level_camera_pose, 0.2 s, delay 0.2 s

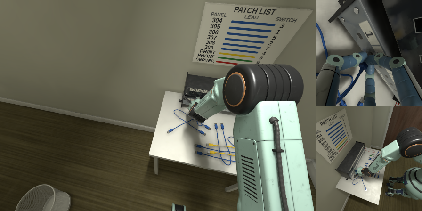R 240 673 538, 23 66 71, 90 -43 11, 3, tips 0 -12 144, 1 1 140, -12 9 146. Base. Camera 758, 0 78 62, 100 0 0
R560668385523566571590457511003t500500500i500500500m500500500 B500500500

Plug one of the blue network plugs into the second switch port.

R560668383523566572590457511000t499514493i494497496m518484487
